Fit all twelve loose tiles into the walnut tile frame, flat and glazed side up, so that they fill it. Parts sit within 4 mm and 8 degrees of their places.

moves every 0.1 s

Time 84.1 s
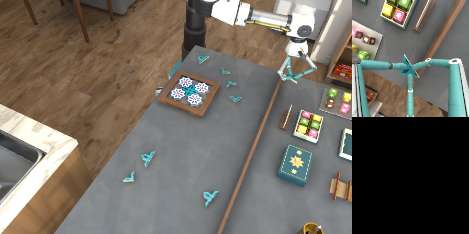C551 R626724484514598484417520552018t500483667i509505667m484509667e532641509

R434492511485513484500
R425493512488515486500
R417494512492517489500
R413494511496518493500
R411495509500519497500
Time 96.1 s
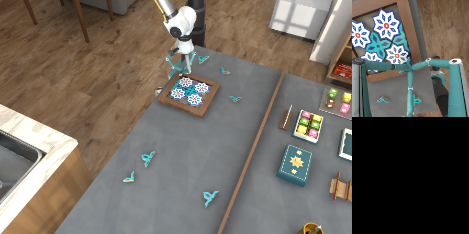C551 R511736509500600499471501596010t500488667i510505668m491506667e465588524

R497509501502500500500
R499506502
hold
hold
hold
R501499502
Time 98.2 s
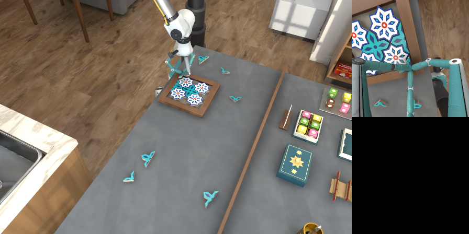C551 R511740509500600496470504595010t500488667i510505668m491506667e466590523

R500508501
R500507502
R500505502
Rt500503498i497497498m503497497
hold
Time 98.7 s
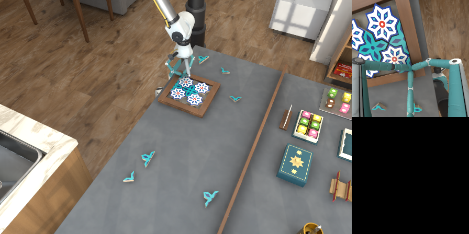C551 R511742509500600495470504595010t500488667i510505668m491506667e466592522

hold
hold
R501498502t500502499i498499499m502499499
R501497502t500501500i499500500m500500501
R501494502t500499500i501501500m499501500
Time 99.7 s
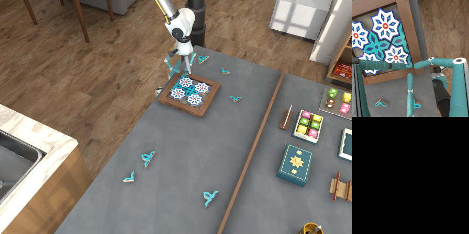C551 R511738508500600494469506595028t500479667i517510668m483510667e466589523

R527482490483493500500
R541484480483490500500
R555488471482486499500
R564492465480483499500
R571495461482481499500
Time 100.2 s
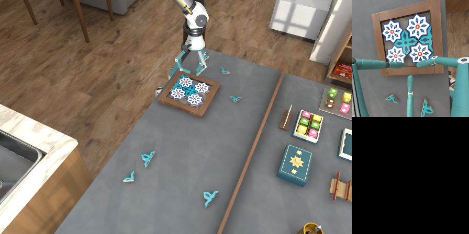C551 R527732499503596471455527585037t500475667i521512668m479513667e467594521

R574497459486480499500
R575500457493480500500
R573504456500480502500
R566508457512482506500
R559512460522484509500
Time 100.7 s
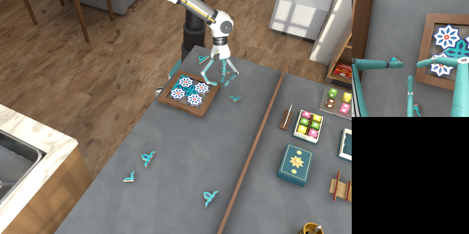C551 R555733480509594466434531568037t500475667i521512668m479513667e477612513

R548517468528487510500
R537522478528490509500
R523522489521494506500
R511518496
R504511500505498501500
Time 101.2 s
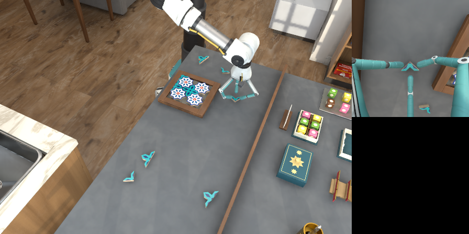C551 R569742473501600499424501565037t500475667i521512668m479513667e494633509

R500506501
hold
hold
hold
hold
hold
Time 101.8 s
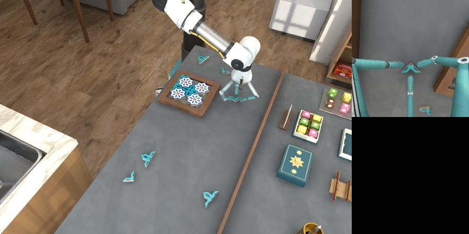C551 R569744473500600501423500564037t500475667i521512668m479513667e495635509

hold
hold
R498498501
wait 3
R499502502t500501500i498499500m501499500
R498505502t500505500i495498500m504497500
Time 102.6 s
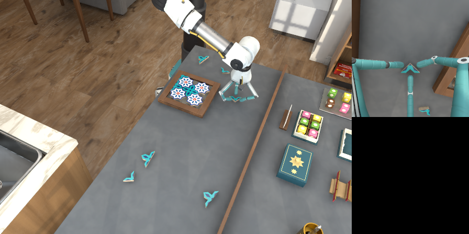C551 R568745473500600500423500564035t500476667i520512668m479512667e495635509

R498507502i495498500
R499506502t500505500i496497500m504498500
Rt500505500i496497500m504498500
Rt500505500i496497500m504498500
Rt500505500i495498500m504498500
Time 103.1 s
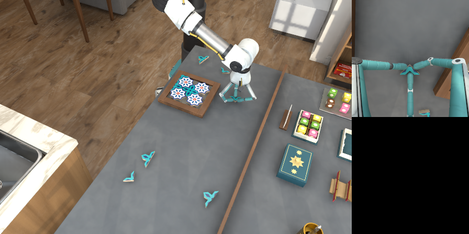C551 R568747473500600501423500564018t500485667i513507668m486508667e495636509

Rt500505500i495498500m504498500
Rt500505500i496498500m504498500
Rt500505500i496497500m504498500
Rt500500499i499499499m501500500
Rt500502498i496497497m504498497
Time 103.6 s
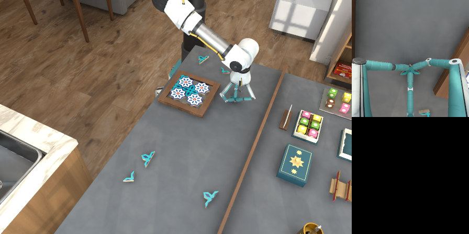C551 R568747473500600500423500564010t500490667i510505668m489506668e495636509

hold
hold
R499496501
R499493501
R500488501
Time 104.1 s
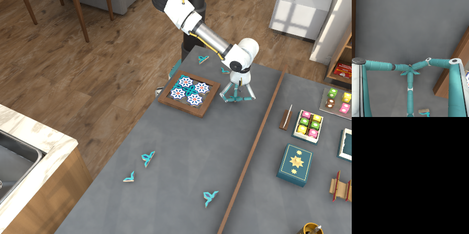C551 R568746473500600500423500564010t500490666i510505668m489506667e495636509

R498482501497500500500
R491471501488498496500
R480461500477495493500
R462460496471490493500
R447467493471486496500
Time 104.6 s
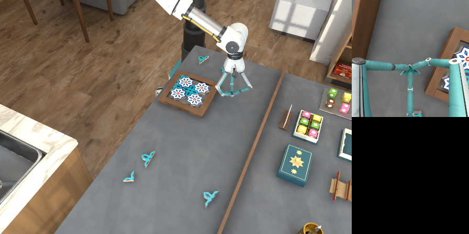C551 R561734469506597477420519557010t500490666i510505668m489506667e484622510

R437478488479482502500
R432488483489480507500
R429497479503480511500e479469512
R431504475515481513500
R444511475526485511500
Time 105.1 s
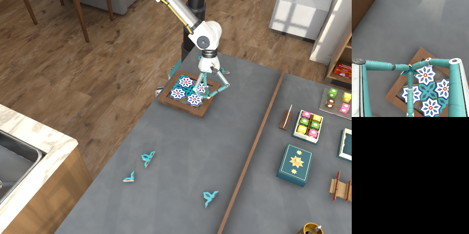C551 R534732462502597474406511534010t500490666i510505668m489506667e472604516

R460516479531488507500
R479516487525492503500i495499498m503498499
R492512495
R498507500
R500503503
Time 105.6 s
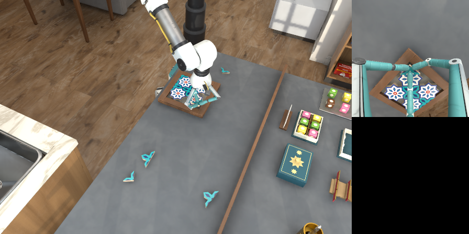C551 R525738459500600500404500527010t500490666i510505668m488506668e476612514

R500501503
hold
hold
hold
R500500502499500499500
R500501502
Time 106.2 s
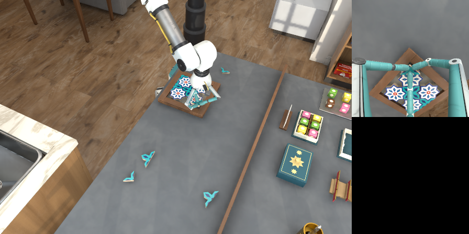C551 R526739459500600500404500527010t500490666i510505668m488506668e476613513

R500503501
R500504501
R500506501
R500506502
R500506502
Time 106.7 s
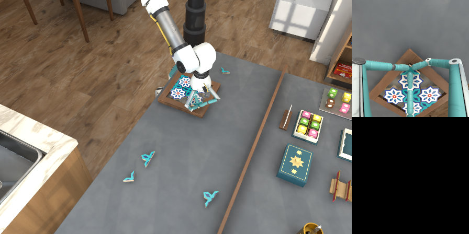C551 R526741459500600499404501527010t500490666i510505668m488506668e477614513

R500504502
hold
Ri496499498m504499497
hold
hold
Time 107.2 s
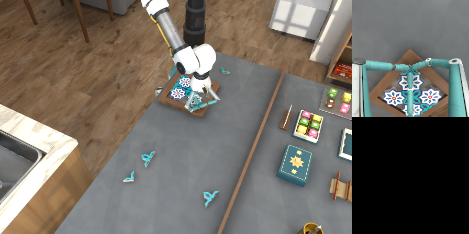C551 R526742459500600499404501527010t500490666i510505668m488506667e477615513

hold
R500499502
hold
hold
R500498502t500501499i498500499m502499499
R500497502t500501500i499500500m501500500
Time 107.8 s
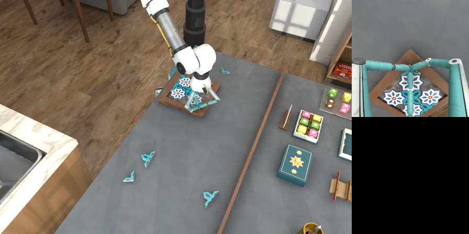C551 R526743459500600499404501527010t500490666i510505668m488506667e477615513

R500494502t500499500i501500500m499501500
R500491502t500498500i502501500m498501500
R500487502t500497500i503501500m497501500
R500484502499499500500t500492501i507504500m494504500
R502481507494497500500t500487501i510506500m491506500
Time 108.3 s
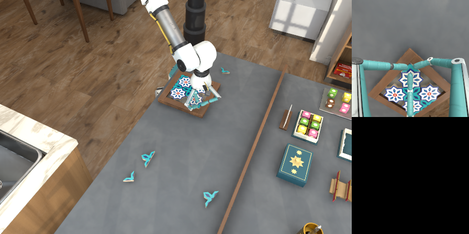C551 R526739459500600499403501526023t500483667i515508668m483509667e476613513

R504481514487495499500m494504500
R508483524479491499500
R512486533475488499500
R520489543474482500500e497474505
R528491554478476501500
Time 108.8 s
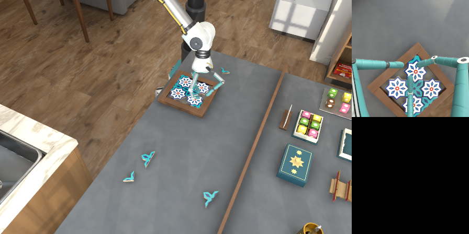C551 R530734468502596471401505510037t500475667i521512668m478512668e472601517

R533492561483471503500
R537493565490469505500
R537495566497467507500
R538497567504467509500
R537501566509466510500
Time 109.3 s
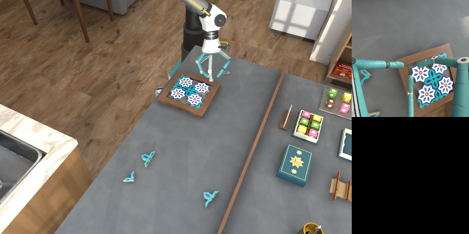C551 R546732493509593465406497467037t500475667i521512668m478512668e473602516

R537504565513466511500
R535508561516468511500
R532511554516471510500
R526516543517477509500
R520521531517483509500
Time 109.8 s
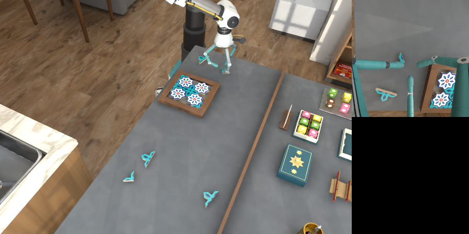C551 R559737515505599489427496432037t500475667i521512668m478512668e479616512

R513523520514489508500
R507520511509494505500
R503514506505497502500
R500509503
hold
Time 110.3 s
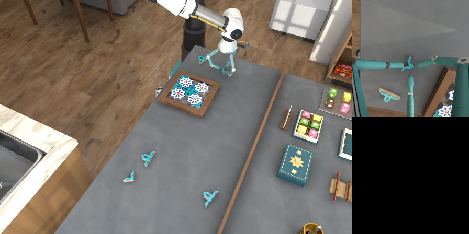C551 R561744519500600500432500426037t500475667i521512668m478512668e484626511

R500502502
hold
hold
hold
R500502501500501500500t500502500i497499499m502499500
R500506501500502500500t500505500i495498499m504498500
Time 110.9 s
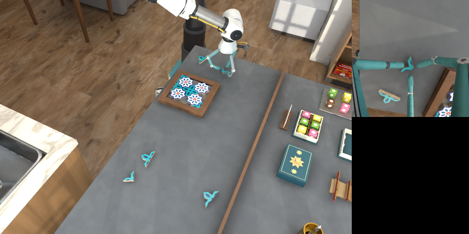C551 R561745520500600500432500427034t500477667i520511668m479512668e484627511

R499507501t500505500i495498500m504498500
R499506501t500505500i496497500m504498500
Rt500505500i496497500m504497500
R500501502t500505500i496497500m504497500
Rt500505500i496498500m504497500
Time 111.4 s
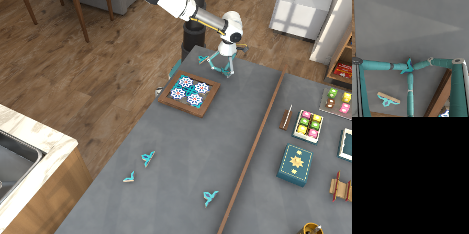C551 R561747519500600500431500428017t500486667i513507667m486508667e485628511

Rt500505500i496498500m504498500
Rt500505500i496498500m505498500
Rt500505500i496498500m505498500
Rt500501499i498499499m502499499
Rt500502498i496497497m504498497
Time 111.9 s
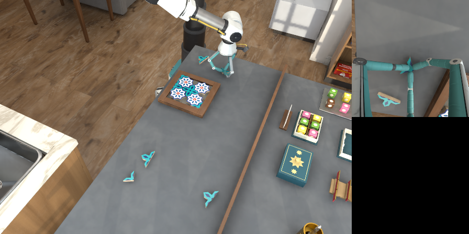C551 R561747520500600500431500428010t500490667i511506668m489506668e485628511

hold
Ri496498497
Rm503498498
R499496501
R499493501
R499488501
R499483502499501500500
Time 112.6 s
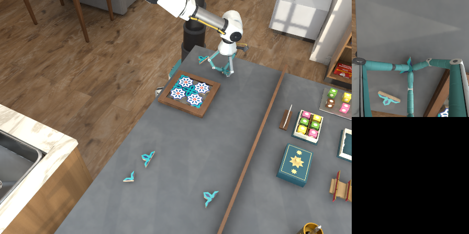C551 R561746519500600500431500428010t500490667i510506667m489506668e484627511

R495476500494502497500
R488470497490503495500
R476469489489505495500
R464472481491507497500
R450477470494510498500
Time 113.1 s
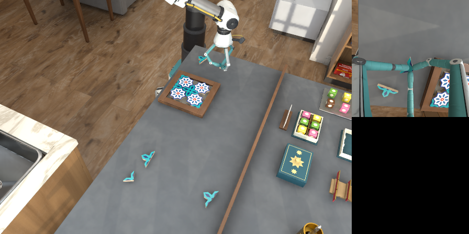C551 R555736516504599489427496431010t500490667i510506667m489506667e479614512

R439482463494513499500e474435518
R431487458491515499500
R428490456487516499500
R426495456483516499500
R426499457481516500500
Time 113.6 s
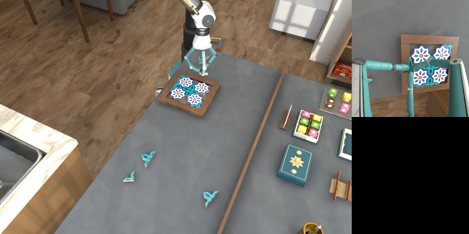C551 R529731498503597475415489448010t500490667i510506667m489506667e470591520

R427502456489516501500
R430503457500516501500i497497498
R443503463509513501500e506482503
R458502469513509499500e504492501
R470502473514507498500e495504501
